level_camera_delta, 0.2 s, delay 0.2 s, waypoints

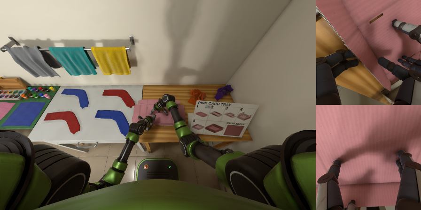R 9 853 451, 0 100 1, 100 0 1, 126, tips 0 -75 145, 12 74 147, -12 74 146. L -51 829 345, 20 94 27, 55 -33 77, 41, tips 0 29 129, 12 -30 131, -12 -28 131. Base. Head 0 57. Camera 869, 0 84 54, 100 0 0

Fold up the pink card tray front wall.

R500505497499501500491t500500501i500496502m500497502 L498486518514500491498t500500500i500505498m500500499 B500500500 E503500
